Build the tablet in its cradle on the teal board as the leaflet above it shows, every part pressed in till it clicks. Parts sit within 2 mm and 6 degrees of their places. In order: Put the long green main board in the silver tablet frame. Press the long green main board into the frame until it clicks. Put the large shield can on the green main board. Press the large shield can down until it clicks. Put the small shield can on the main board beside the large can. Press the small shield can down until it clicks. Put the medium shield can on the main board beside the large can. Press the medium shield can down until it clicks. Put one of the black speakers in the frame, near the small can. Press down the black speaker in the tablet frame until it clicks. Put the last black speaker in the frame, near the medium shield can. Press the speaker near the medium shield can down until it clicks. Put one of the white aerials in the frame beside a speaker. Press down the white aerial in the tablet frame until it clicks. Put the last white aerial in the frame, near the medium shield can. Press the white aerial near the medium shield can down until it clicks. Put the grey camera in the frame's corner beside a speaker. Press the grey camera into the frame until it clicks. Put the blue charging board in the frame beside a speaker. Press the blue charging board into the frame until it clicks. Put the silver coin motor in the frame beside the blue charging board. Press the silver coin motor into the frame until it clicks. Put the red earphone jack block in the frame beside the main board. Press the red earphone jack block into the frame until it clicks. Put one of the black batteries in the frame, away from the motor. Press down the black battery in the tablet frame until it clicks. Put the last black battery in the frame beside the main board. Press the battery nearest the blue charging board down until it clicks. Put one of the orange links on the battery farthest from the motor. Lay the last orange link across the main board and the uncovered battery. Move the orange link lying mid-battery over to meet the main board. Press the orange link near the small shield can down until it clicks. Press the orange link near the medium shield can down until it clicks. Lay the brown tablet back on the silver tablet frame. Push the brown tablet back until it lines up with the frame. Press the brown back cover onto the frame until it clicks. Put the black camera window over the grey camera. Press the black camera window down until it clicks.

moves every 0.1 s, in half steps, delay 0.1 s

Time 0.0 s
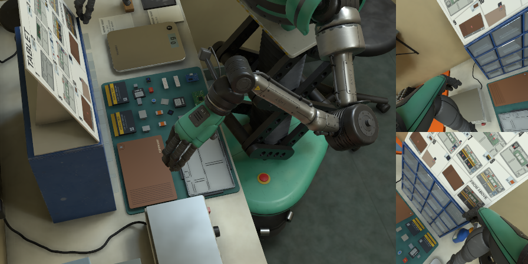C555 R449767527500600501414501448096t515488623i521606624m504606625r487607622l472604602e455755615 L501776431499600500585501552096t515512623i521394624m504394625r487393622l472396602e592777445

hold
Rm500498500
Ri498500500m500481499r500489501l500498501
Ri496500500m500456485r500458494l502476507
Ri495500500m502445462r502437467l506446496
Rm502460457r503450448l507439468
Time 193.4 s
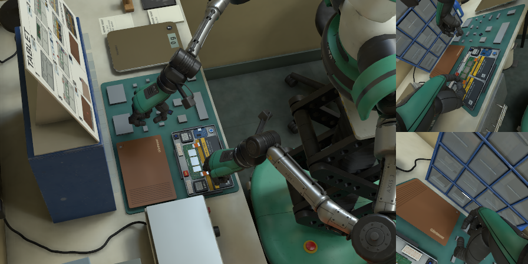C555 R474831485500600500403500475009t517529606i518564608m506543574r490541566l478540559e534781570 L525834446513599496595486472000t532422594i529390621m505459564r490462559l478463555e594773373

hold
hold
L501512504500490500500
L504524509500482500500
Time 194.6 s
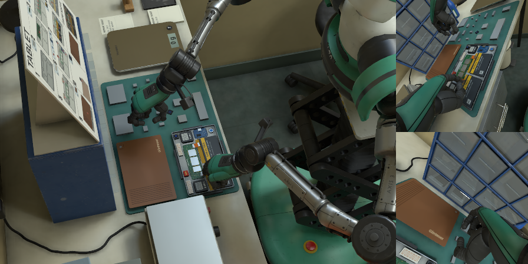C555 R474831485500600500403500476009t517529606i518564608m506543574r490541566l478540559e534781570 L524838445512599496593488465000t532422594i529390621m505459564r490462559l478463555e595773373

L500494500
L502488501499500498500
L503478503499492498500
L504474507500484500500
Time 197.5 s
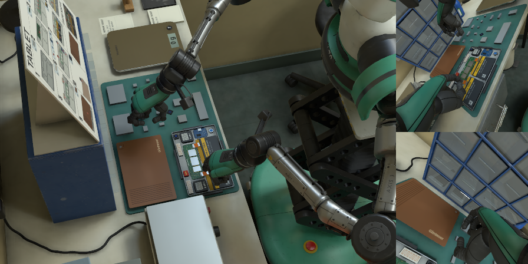C555 R474831485500600500403500476009t517529606i518564608m506543574r490541566l478540559e534781570 L525835446513599497596487476000t532422594i529390621m505459564r490462559l478463555e594775374

L501518502500496500500
L499510496500508500500
L496504491500518500500
L495504488500524500500
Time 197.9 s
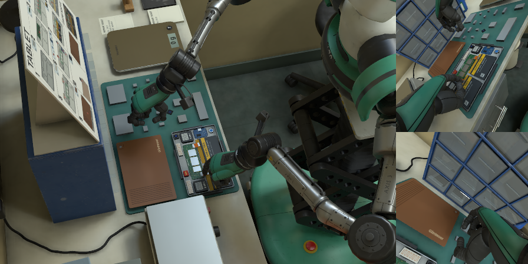C555 R474831485500600500403500476009t517529606i518564608m506543574r490541566l478540559e534781570 L525838446513599497596487474000t532422594i529390621m505459564r490462559l478463555e594775374

L494502490499522498500
L498502493499514498500
L499502498
L501496498
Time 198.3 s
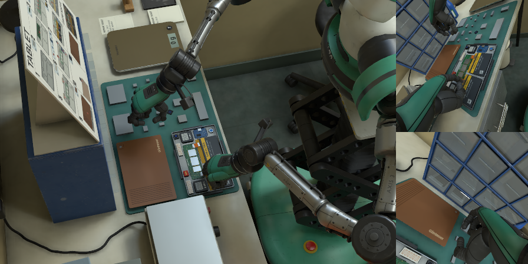C555 R474831485500600500403500476009t517529606i518564608m506543574r490541566l478540559e534781570 L524838445512599495592487464000t532422594i529390621m505459564r490462559l478463555e595773373

L502488501
L503478505500490500500
L504474507500482500500
L505482505
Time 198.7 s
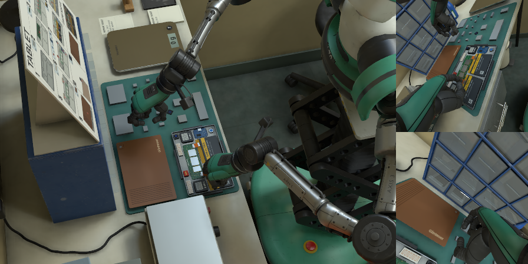C555 R474831485500600500403500476009t517529606i518564608m506543574r490541566l478540559e534781570 L524835445513599496595487470000t532422594i529390621m505459564r490462559l478463555e594773373

L501492502500496500500
hold
hold
L499512496501510498500
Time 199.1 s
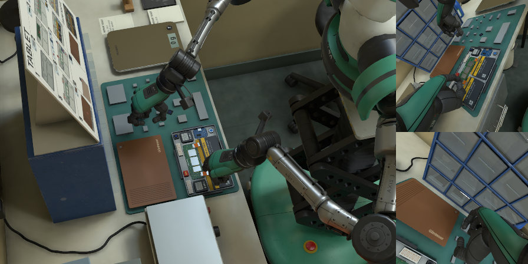C555 R474831485500600500403500476009t517529606i518564608m506543574r490541566l478540559e534781570 L525834446513599497595487472000t532422594i529390621m505459564r490462559l478463555e594773373

L496524493500518500500
L495524495500514500500
L501518498500504500500
L505510505500490500500
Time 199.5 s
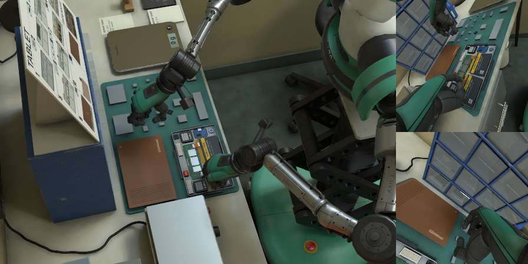C555 R474831485500600500403500476009t517529606i518564608m506543574r490541566l478540559e534781570 L524838444513599495592486464000t532422594i529390621m505459564r490462559l478463555e594773373

L506504508500480500500
L508502510500478500500
L506502510499478498500
L502502507499486498500
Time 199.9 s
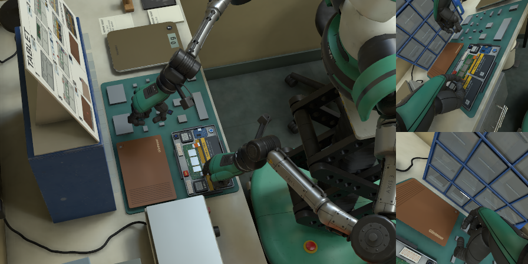C555 R474831485500600500403500476009t517529606i518564608m506543574r490541566l478540559e534781570 L525838447513599498597487479000t532422594i529390621m505459564r490462559l478463555e594776375

L501502502
L502496501
L501488498
L497478495500508500500
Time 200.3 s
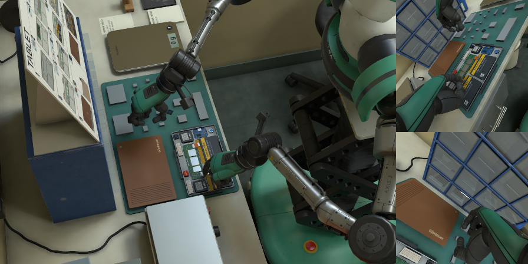C555 R474831485500600500403500476009t517529606i518564608m506543574r490541566l478540559e534781570 L525837447513599498597487480000t532422594i529390621m505459564r490462559l478463555e594776375

L496474493500516500500e499474489
L498482493500514500500e498478493
hold
hold
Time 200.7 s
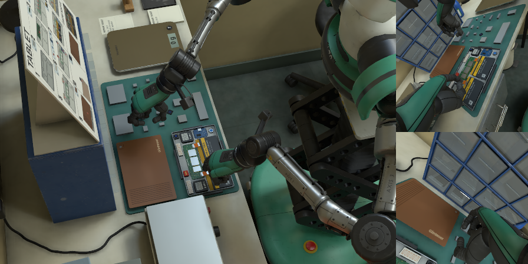C555 R474831485500600500403500476009t517529606i518564608m506543574r490541566l478540559e534781570 L525834446513599497595487472000t532422594i529390621m505459564r490462559l478463555e594772373

L500500500
L502500501500498500500
L503512505500490500500
L506524510499482498500
L504524507
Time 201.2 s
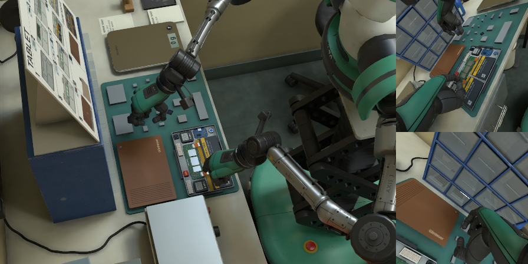C555 R474831485500600500403500476009t517529606i518564608m506543574r490541566l478540559e534781570 L525837447514599497597485480000t532422594i529390621m505459564r490462559l478463555e593775374

L501516502
L499508496499508502500
L496504491500518500500
L495504488500524500500
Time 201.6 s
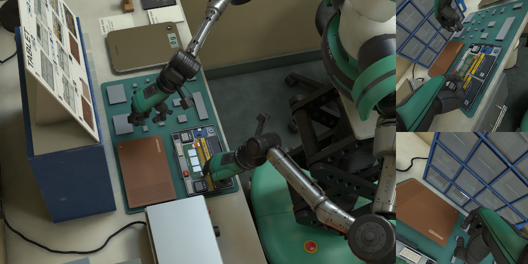C555 R474831485500600500403500476009t517529606i518564608m506543574r490541566l478540559e534781570 L525838446513599496596486474000t532422594i528390621m505459564r490462559l478463555e594775374

L492504490501522498500
L496502493501514498500
hold
L500496500
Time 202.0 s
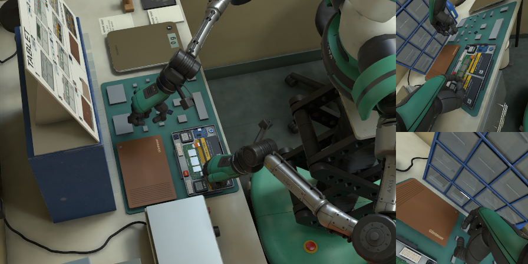C555 R474831485500600500403500476009t517529606i518564608m506543574r490541566l478540559e534781570 L524838445512599496592487464000t532422594i528390621m505459564r490462559l478463555e594773373

L502488501
L503478505498492499500
L504472507500482500500
L503482505500486500500
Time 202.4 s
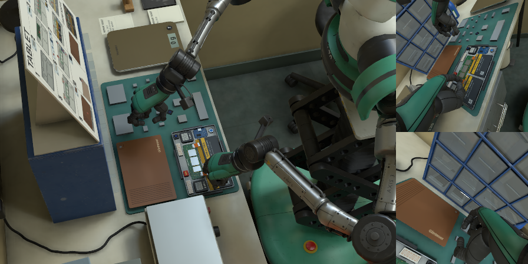C555 R474831485500600500403500476009t517529606i518564608m506543574r490541566l478540559e534781570 L525834446513599497595487471000t532422594i529390621m505459564r490462559l478463555e594773373

L501494502
hold
hold
L502512501
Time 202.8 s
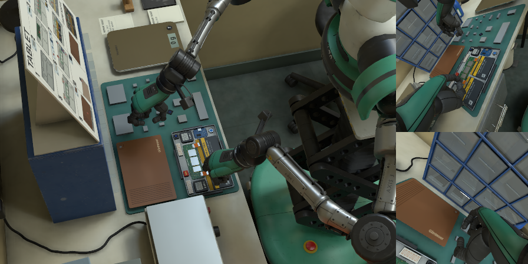C555 R474831485500600500403500476009t517529606i518564608m506543574r490541566l478540559e534781570 L525834446513599496595486472000t532422594i529390621m505459564r490462559l478463555e594773373

L501524502
L501526502
L499518502
L500510500
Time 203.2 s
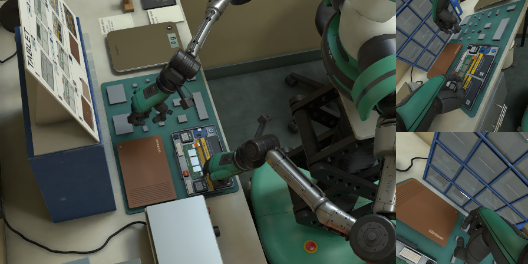C555 R474831485500600500403500476009t517529606i518564608m506543574r490541566l478540559e534781570 L525838446513599496595486472000t532422594i529391621m505459564r490462559l478463555e594775374

hold
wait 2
L501504498
hold
L501504496
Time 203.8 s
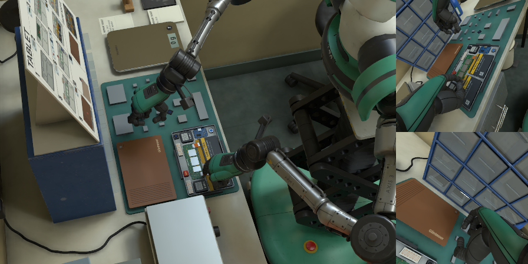C555 R474831485500600500403500476009t517529606i518564608m506543574r490541566l478540559e534781570 L525838446512599497595487472000t532422594i529390621m505459564r490462559l478463555e594774374

L501506496
L501512496
L503522497
L503530497
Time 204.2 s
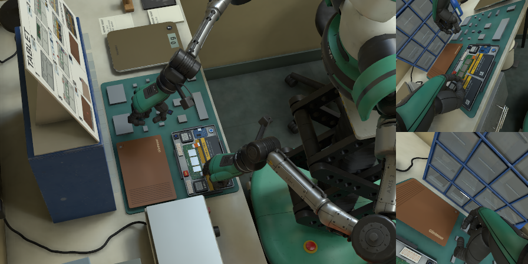C555 R474831485500600500403500476009t517529606i518564608m506543574r490541566l478540559e534781570 L525839446511599497595489471000t532422594i529390621m505459564r490462559l478463555e595774374

L503534497
L503534497
L503530497
L501512496i501500501
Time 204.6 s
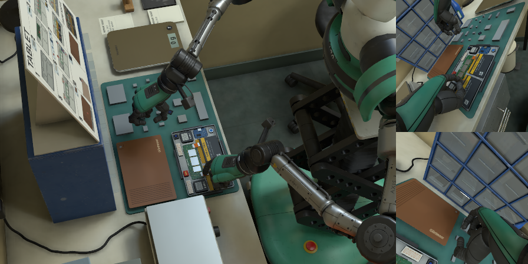C555 R475831485500600500403500476009t517529606i518564608m506543574r490541566l478540559e534781569 L525840446507600499596493471000t532422594i528390621m505459564r490462559l478463555e596774373

L499498498
L496494499
Li500499500
Li499500500
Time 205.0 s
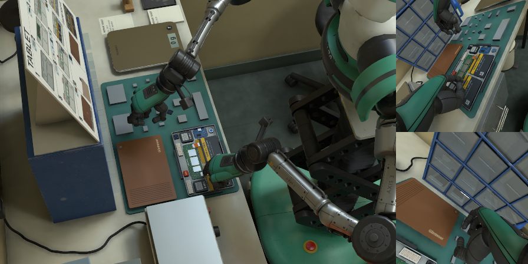C555 R474831486500600500403500476009t517529606i518564608m506543574r490541566l478540559e534781570 L524839446512599497595488472000t532422594i529391622m505459564r490462559l478463555e595774374

hold
L500500500i500501500
L500492500i500500499
L500484500
